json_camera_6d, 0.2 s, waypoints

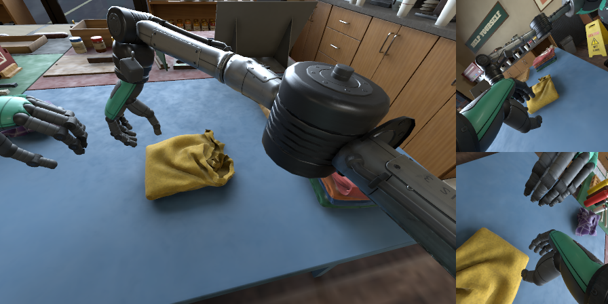R -200 -39 459, 25 62 74, -92 39 -1, 48, tips 15 16 124, 21 78 125, 4 79 125, -12 79 122, -28 81 109. L -287 5 331, 36 57 74, -88 48 6, 44, tips 15 -19 124, 21 -78 125, 4 -79 126, -13 -80 122, -27 -81 109. Base. Head -6 30. Camera 378, 3 -70 -71
{"right": {"position": [-0.200, -0.039, 0.459], "rotation": [0.291, 0.684, -0.669, -0.922, 0.387, -0.006], "gripper": 0.048, "thumb": [0.015, 0.016, 0.124], "index": [0.021, 0.078, 0.125], "middle": [0.004, 0.079, 0.125], "ring": [-0.012, 0.079, 0.122], "little": [-0.028, 0.081, 0.109]}, "left": {"position": [-0.287, 0.005, 0.331], "rotation": [0.316, 0.669, -0.673, -0.877, 0.476, 0.061], "gripper": 0.044, "thumb": [0.015, -0.019, 0.124], "index": [0.021, -0.078, 0.125], "middle": [0.004, -0.079, 0.126], "ring": [-0.013, -0.080, 0.122], "little": [-0.027, -0.081, 0.109]}, "base": [0.000, 0.000, 0.000], "head": [-0.105, 0.521]}

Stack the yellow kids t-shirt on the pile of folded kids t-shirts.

{"right": {"position": [-0.200, -0.038, 0.463], "rotation": [0.291, 0.687, -0.666, -0.926, 0.376, -0.017], "gripper": 0.047, "thumb": [0.015, 0.015, 0.124], "index": [0.021, 0.078, 0.125], "middle": [0.004, 0.078, 0.125], "ring": [-0.013, 0.079, 0.122], "little": [-0.028, 0.080, 0.109]}, "left": {"position": [-0.253, 0.018, 0.346], "rotation": [0.309, 0.669, -0.676, -0.890, 0.455, 0.044], "gripper": 0.048, "thumb": [0.015, -0.015, 0.124], "index": [0.021, -0.078, 0.125], "middle": [0.004, -0.079, 0.126], "ring": [-0.013, -0.079, 0.122], "little": [-0.027, -0.081, 0.109]}, "base": [0.000, 0.000, 0.000], "head": [-0.105, 0.521]}
